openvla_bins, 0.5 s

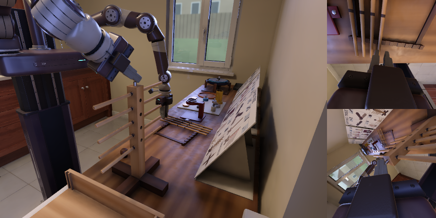R -79 -89 493, 44 32 84, -56 83 -2, 0. L 3 37 1033, -2 93 37, -63 27 -73, 16. Base. Camera 469, 2 -93 -37

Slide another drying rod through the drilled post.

128 128 128 128 128 128 1 129 132 137 128 120 127 43 128 128 128
